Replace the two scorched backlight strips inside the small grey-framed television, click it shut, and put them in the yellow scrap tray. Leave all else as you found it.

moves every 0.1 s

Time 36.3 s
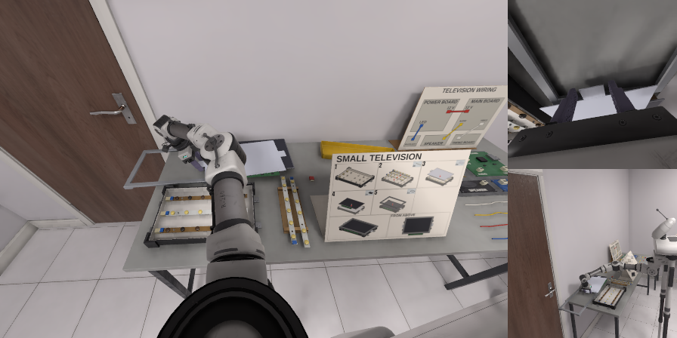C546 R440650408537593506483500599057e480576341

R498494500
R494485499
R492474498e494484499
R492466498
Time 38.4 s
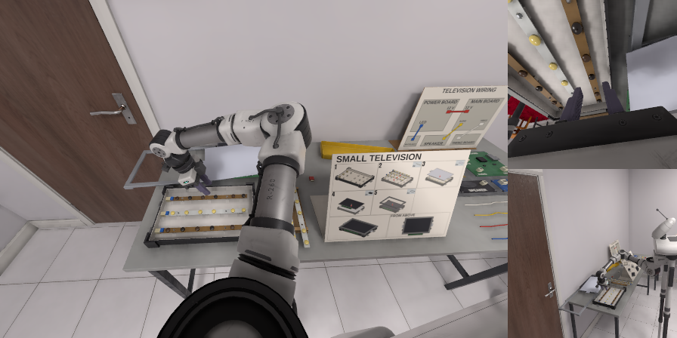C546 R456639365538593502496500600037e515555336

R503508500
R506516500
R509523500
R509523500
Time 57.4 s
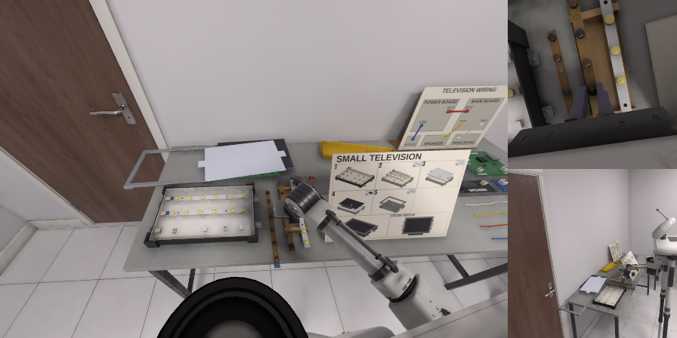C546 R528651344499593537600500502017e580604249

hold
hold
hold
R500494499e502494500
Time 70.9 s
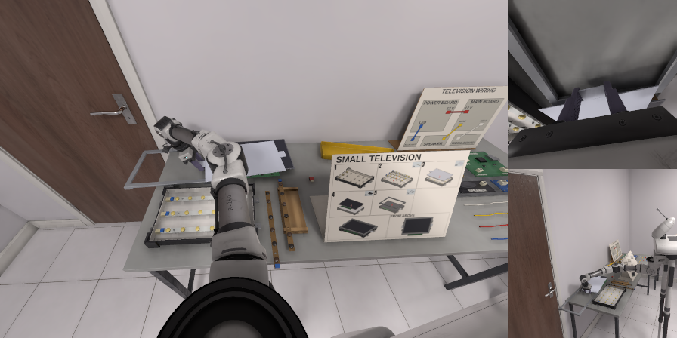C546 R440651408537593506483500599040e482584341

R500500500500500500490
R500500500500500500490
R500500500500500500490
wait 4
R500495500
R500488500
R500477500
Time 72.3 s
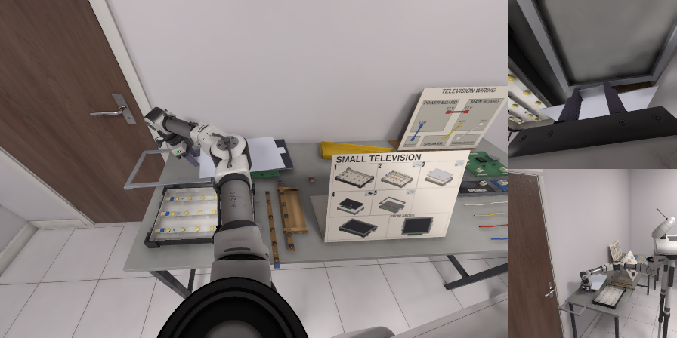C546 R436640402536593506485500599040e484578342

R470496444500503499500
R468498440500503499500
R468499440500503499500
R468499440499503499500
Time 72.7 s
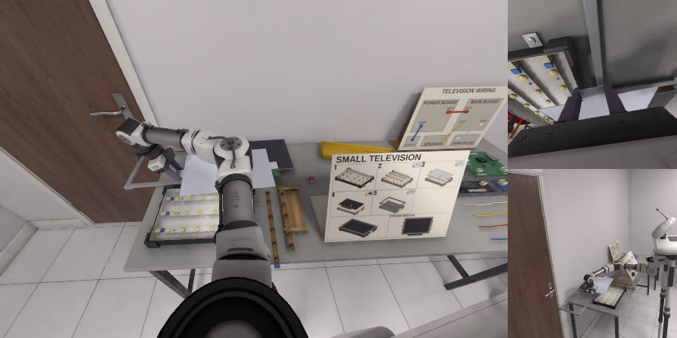C546 R424638379537593505490499599040e485579342

R468500440499503499500
R468499441500503499500
R470500442500503499500
R474502449499502499500
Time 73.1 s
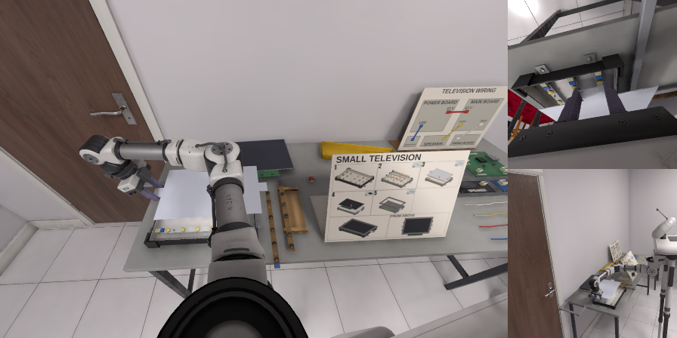C546 R411638356537593503495499600040e478583341

R480506459499502499500
R491512477
R500516492
R503512501
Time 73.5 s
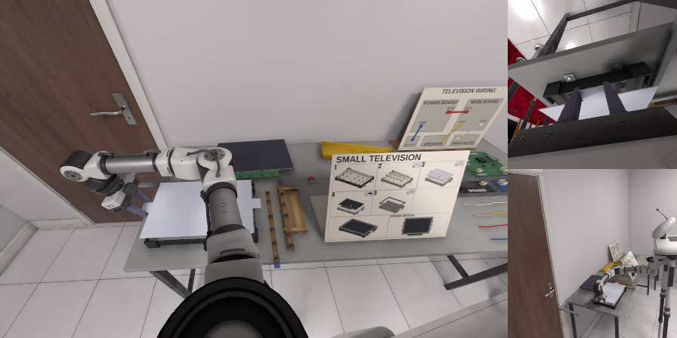C546 R406642345537593501497500600040e474587340

R502505501
hold
hold
hold
R500500500500500498500
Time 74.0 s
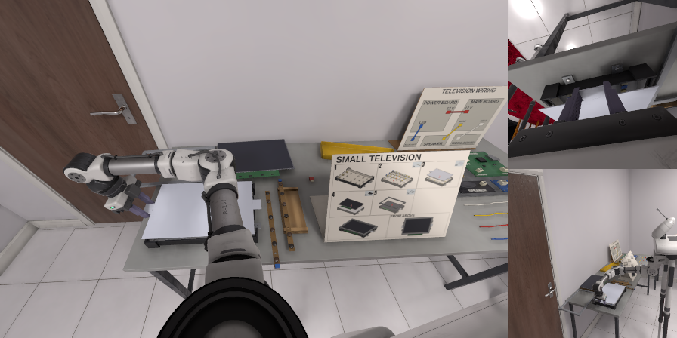C546 R407644346537593501497500600040e475588340

R500499499
Re493438499
Re494439499
Re494439499
Re494439499
Re494439499
Re494439499
Re494439499
Re494439499
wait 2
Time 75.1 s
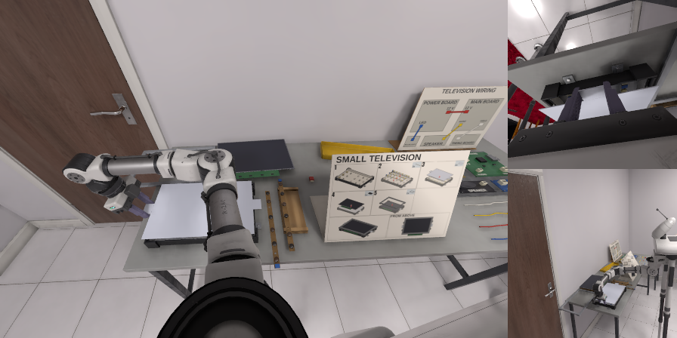C546 R407644345537593501497500600040e474588340

R499504501499500500500e502498500
R499508501499501502500e504497501
R501507501499500502500e506497501
R502503500499499501500e506495501
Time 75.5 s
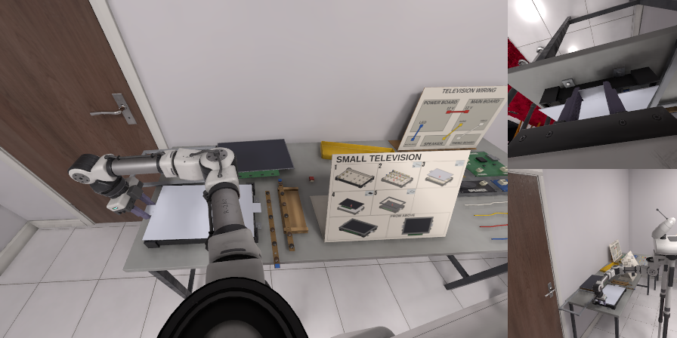C546 R407646346534594500497501600040e476588340

R502500500500498500500e504491501
R503501499500498499500e501490501
R504500500e502489501
R506501500e503490501
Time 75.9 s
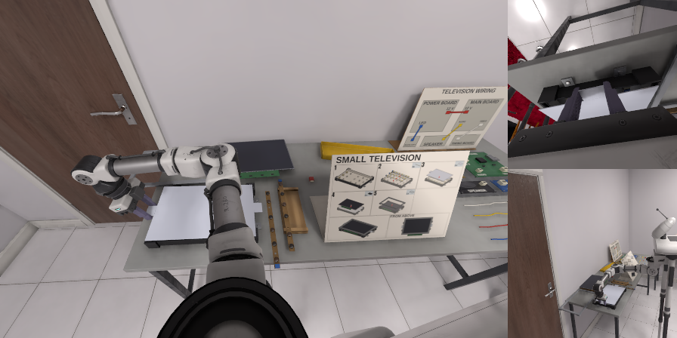C546 R408647345534594500496501600040e477584341

R505503501500498498500e502490501
R505506500500498497500e499491499
R505508501500499496500e497494501
R504506502500499497500e496491500
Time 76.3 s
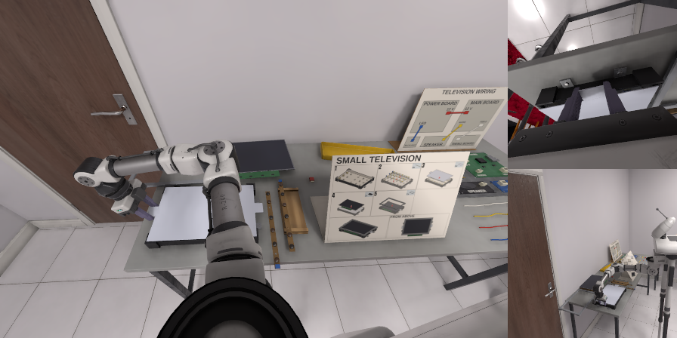C546 R408649346536593500496501600040e477581341

R503507503500500497500
R502503505
R501501502501500499500
R500502501502500500517
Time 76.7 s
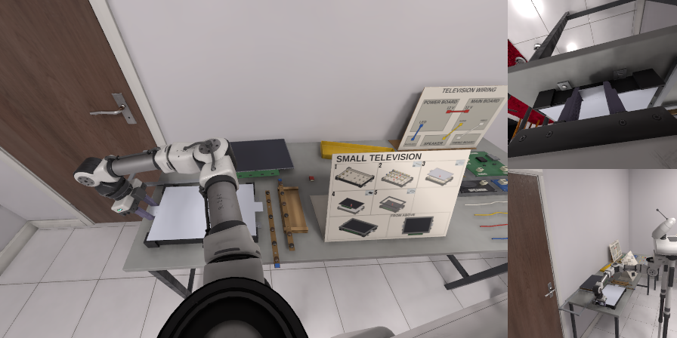C546 R408649347537593500497501600040e474579340

hold
R500501500
hold
hold
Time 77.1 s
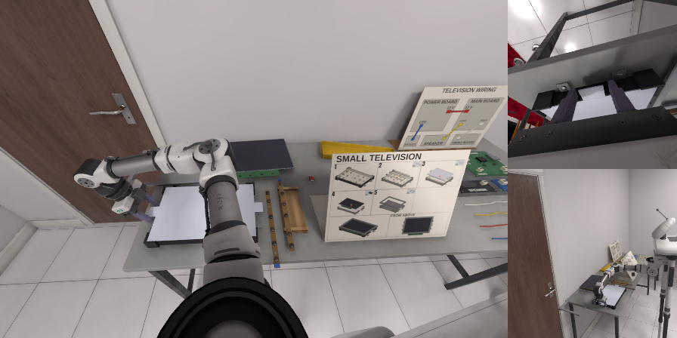C546 R408650346537593501497500600057e474579340

hold
hold
R496489500
R491476500e491479498
R490461500e489464496
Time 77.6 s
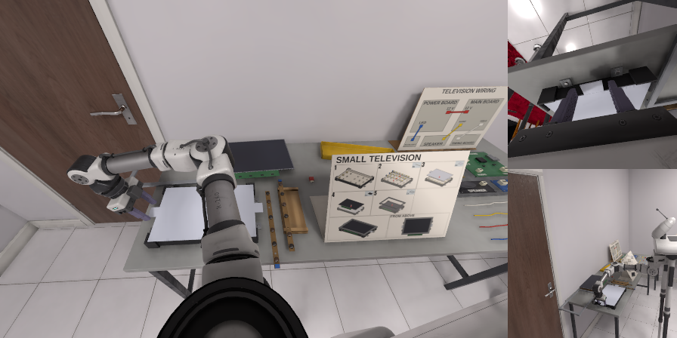C546 R406645346537593501496500600057e473578340

R492456500e492460495
R495461500e495465494
R496467500e496472495
R499482500
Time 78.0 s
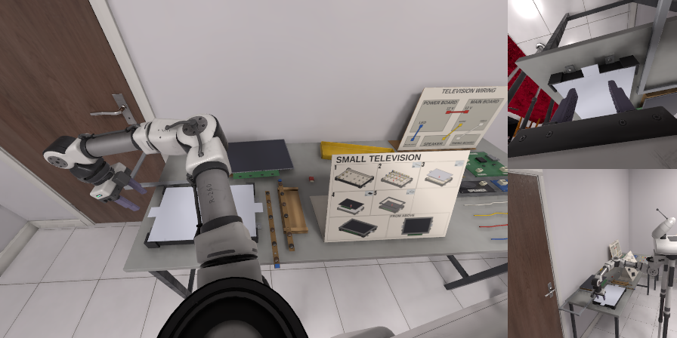C546 R404629346537593502496500600057e471562338

hold
hold
R500501500
hold
B497498500
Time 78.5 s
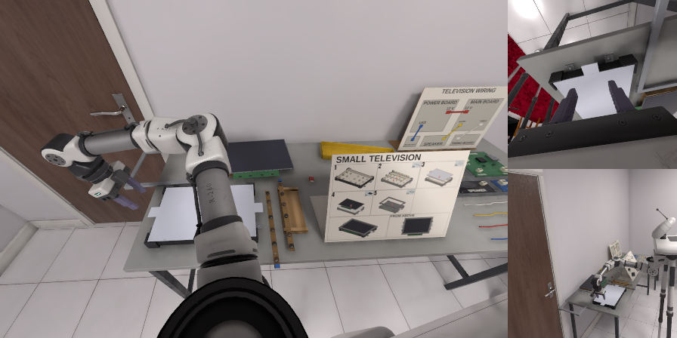C546 R404629346537593501496500600057e471562338

B489493500
B478485500
B466477500
B456470500
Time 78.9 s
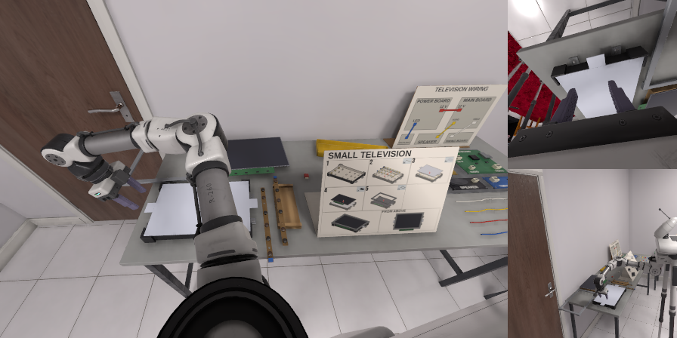C546 R404629346537593501496500600057e471562337

B448466500
B445463500
B445463500
B449465500
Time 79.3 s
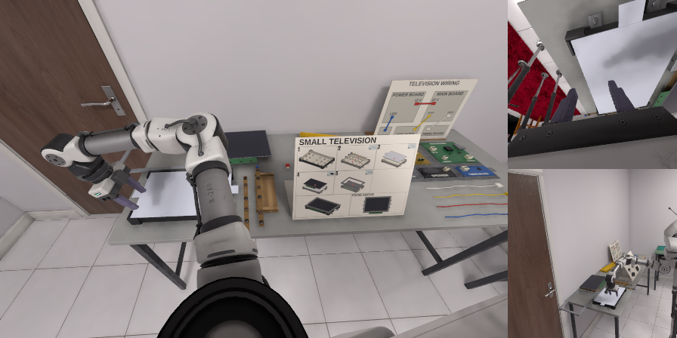C546 R404629347537593501496500600057e471562338

B455470500
B463476500
B474483500
B486490500
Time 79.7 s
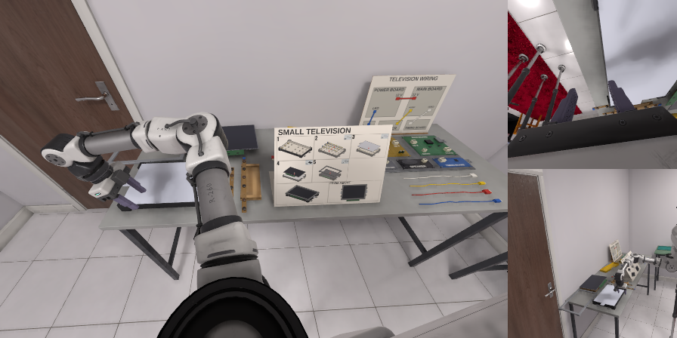C546 R404629347537593502496500600057e470562338

hold
hold
hold
hold
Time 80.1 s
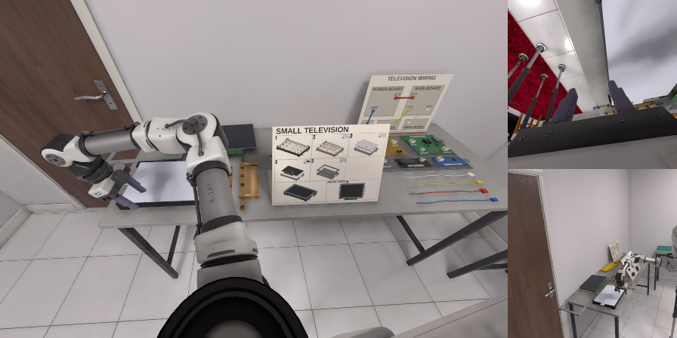C546 R404629346537593501496500600057e471562338

hold
hold
R501500502500500501540
R509498509503499504540
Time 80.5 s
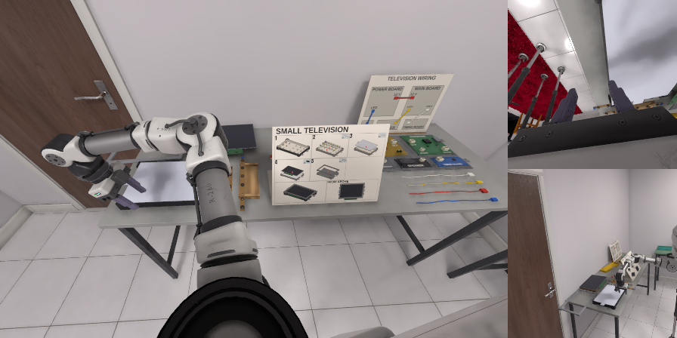C546 R404629346537593501496500600057e471562338

R518496519506498509540
R529493531509497515540
R537490539512497520540e576487503
R543489545514496521531e586487496
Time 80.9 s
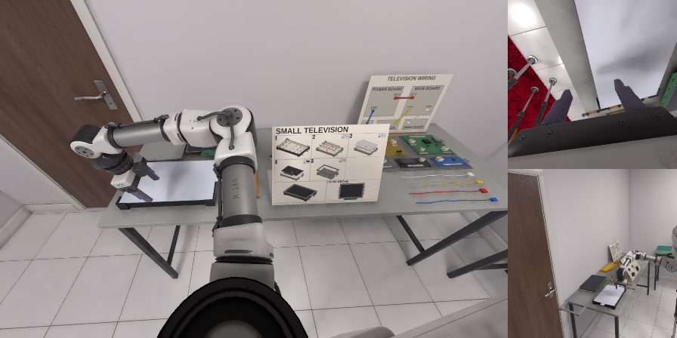C546 R415626358519597514494487599084e492558340

R544489546516495521500e586492489
R545490547519495518500e579499484
R546491548523496515500e572501479
R546493548527498511500e562503477
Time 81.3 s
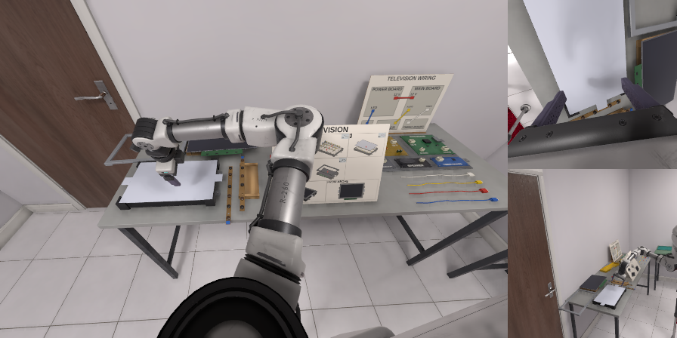C546 R433622377493591540495459591100e524556334

R545495547529499508500e553505477
R543496544531500505500e542510480
R541497541532501502500e534516484
R539498539532502501500e529526487
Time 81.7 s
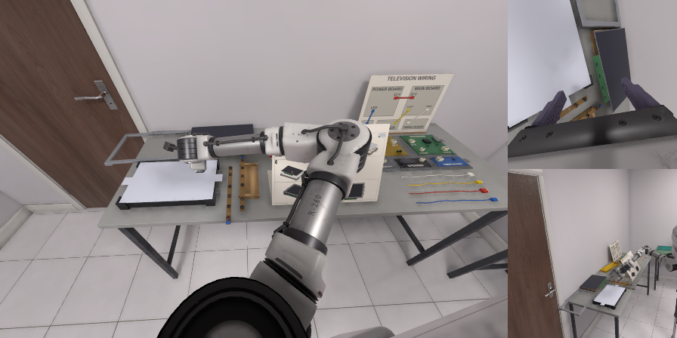C546 R451620395487566574498425566100e542560325

R537498538532502500500e525532489
R535502537531502499500e518539492
R531505537528502499500e513543494
R522513534521502499500e505539499
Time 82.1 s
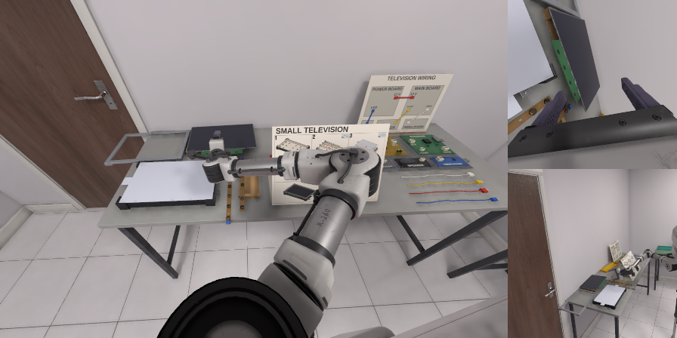C546 R466620409490530595499405530100e550574321

R513518529514501500500
R504520523
R501518518503501500500
R500512510
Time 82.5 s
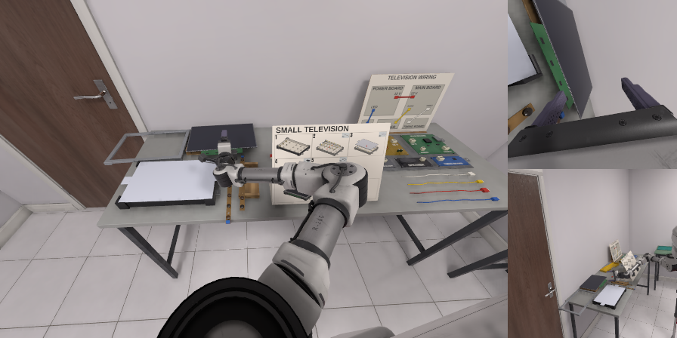C546 R469627419491518598499402518100e549584323

hold
hold
hold
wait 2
R500500501
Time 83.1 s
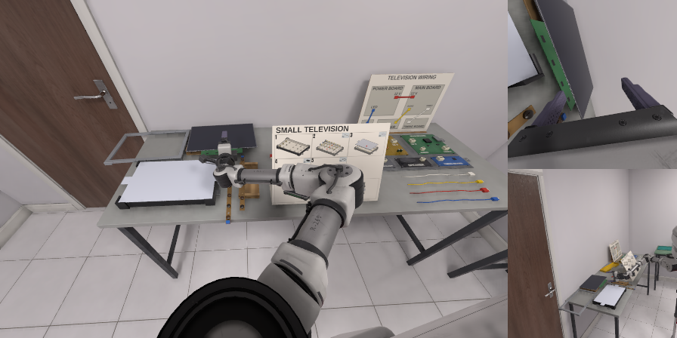C546 R469628420491517598499402517100e548585323

hold
R500500501
hold
hold
R499509505
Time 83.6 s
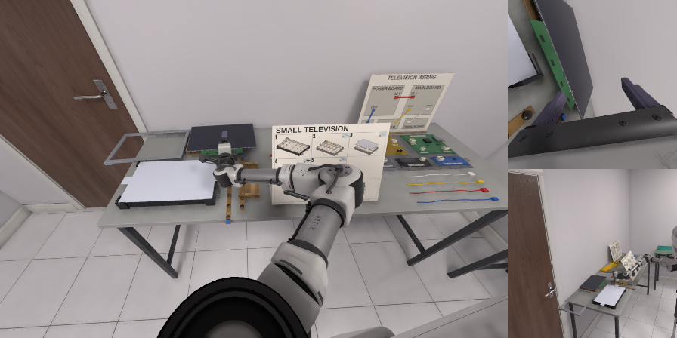C546 R469628421491517598499402517100e548585323

R498519510e491510505
R497524515
R497521518
R498515521
